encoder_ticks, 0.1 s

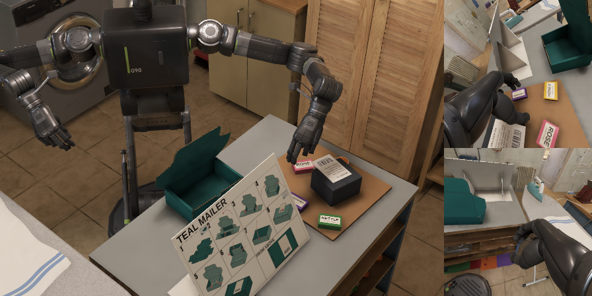R joints 60 81 -44 122 98 -60 37, 398 -247 1074, -10 46 -88, 98 21 0, 30, tips 15 24 124, 23 70 126, 6 69 125, -10 40 66, -21 39 59. L joints 54 74 -36 81 102 -78 -30, 467 459 1014, -8 -11 -99, -83 56 1, 66, tips 15 -6 125, 24 -87 125, 6 -87 126, -10 -40 66, -21 -39 59. Torso joints 303. Base. Camera 1858 101 2279, -75 7 -66, 10 100 -1
2729,2973,1550,3440,3158,1368,2465,30,15,24,124,23,70,126,6,69,125,-10,40,66,-21,39,59,2665,2886,1636,2970,3212,1166,1710,66,15,-6,125,24,-87,125,6,-87,126,-10,-40,66,-21,-39,59,303,0,0,2048

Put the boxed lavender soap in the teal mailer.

2728,2974,1550,3438,3161,1368,2462,30,15,24,124,23,69,125,6,69,125,-10,40,66,-21,39,60,2666,2886,1636,2972,3210,1167,1712,65,15,-7,125,24,-87,125,6,-87,126,-10,-40,66,-21,-39,59,303,-2,27,2001
